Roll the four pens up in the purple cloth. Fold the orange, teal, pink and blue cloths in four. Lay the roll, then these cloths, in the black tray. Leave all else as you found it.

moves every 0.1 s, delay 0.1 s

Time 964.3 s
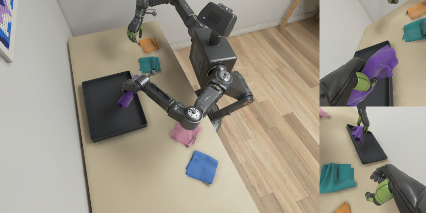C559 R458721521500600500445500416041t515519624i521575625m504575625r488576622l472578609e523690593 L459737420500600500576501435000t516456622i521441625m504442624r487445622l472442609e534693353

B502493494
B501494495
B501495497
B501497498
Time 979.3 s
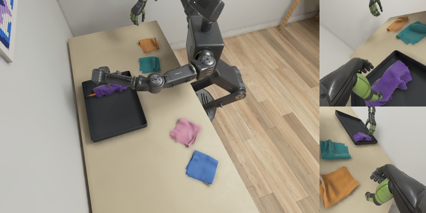C559 R459721567500600500433500426041t515519624i521575625m504575625r488576622l472578609e535689628 L417738445498599511517511402076t515498624i521408625m504408625r487408622l473409608e492702409

L490500493497497509500t500495500i500505500m500505500
L488501491497496511500i500502500m500502500r500506500l500504501
L486501490497495512500t500493500i500505500m500504500l500504500
L485501490497495512500t500496500i500505500m500505500r500505500l500504500
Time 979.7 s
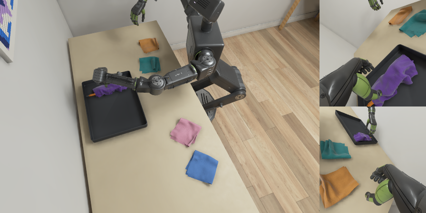C559 R459721567500600500433500426041t515519624i521575625m504575625r488576622l472578609e535689628 L413738442486599507520509402066t515493625i521412625m504411625r487413622l473411609e494702405

L485502491496496512500t500496500i500505500r500504500l499504500
L485504491496496513500t500497500i500505500m500505500r500505500l499505500
L485504491496496513500t500497500i500505500m500505500r500504500
L485504490496496512500t500496500i500505500m500505500r500505500l500504500e505504493
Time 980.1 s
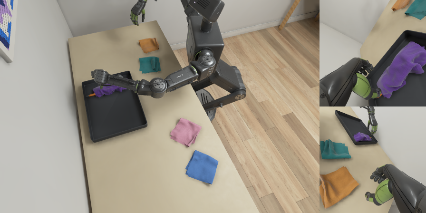C559 R459721567500600500433500426041t515519624i521575625m504575625r488576622l472578609e535689628 L405740438468595500525509403056t515488625i521418625m504416625r487418622l472417609e496704402

L484506490497496512500t500496500i500505500m500505500r500504500l500503500e504503495
L484508491496496512500t500496500i500505500m500505500r500505500l500504500e502506497
L484510492496496512500t500496500i500504500m500505500l500503500
L485512491496496511500t500496500i500504500m500505500r500504500l500504500
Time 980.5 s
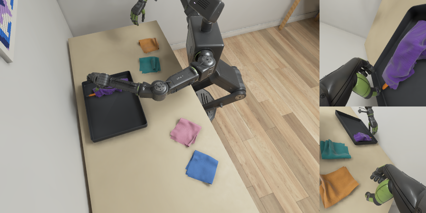C559 R459721567500600500433500426041t515519624i521575625m504575625r488576622l472578609e535690628 L396743434450586492530508405044t515483625i521425625m504423625r487425622l472422609e498707399

L485512491497497511500t500499500i500501500m500501500
L486513492497497510500t500494499i500504500m500501500
L489511494497497508500t500497500i500502500m500502500l500501500
L492507496498498506500t500494499i500503500
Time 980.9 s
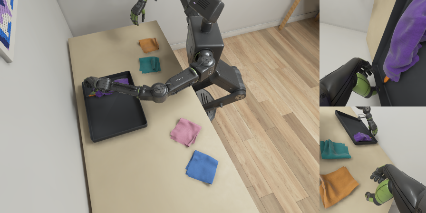C559 R459721567500600500433500426041t515519624i521575625m504575625r488576622l472578609e535690628 L389748431439578486532509406038t515480624i521427625m504426625r487428622l472425609e498711400

L497503498t500501500i501500500m501500500
L500501499t500501500i500499500m500501500
Li500499500
hold
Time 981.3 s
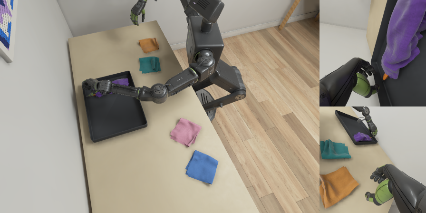C559 R459721567500600500433500426041t515519624i521575625m504575625r488576622l472578609e535690628 L387750430435574484534509406034t515477624i521429625m504428625r487428622l472426609e497713400

hold
L501501500
L500504500
L500507500
L500509500
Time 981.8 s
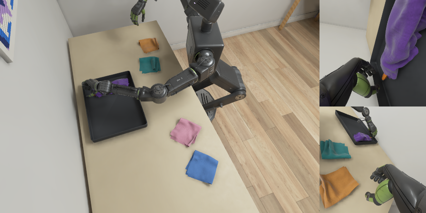C559 R459721567500600500433500426041t515519624i521575625m504575625r488576622l472578609e535690628 L386751430435574484534509406034t515478624i521429625m504429625r487428622l472426609e497714401

L500510500
L500510500
L500507500
L501505500t500499500r500501500l500501500
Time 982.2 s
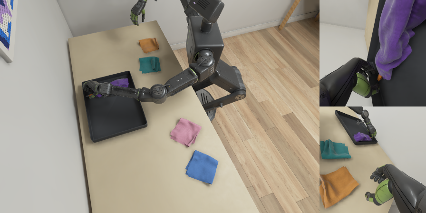C559 R459721567500600500433500426041t515519624i521575625m504575625r488576622l472578609e535690628 L386756430435574484534509406034t515478624i521429625m504429625r487428622l472426609e497716402

L501504500
L501503499t500500501
L501502499t500496500i500503500m500501500
L501501500t500499500i500501500m500501500
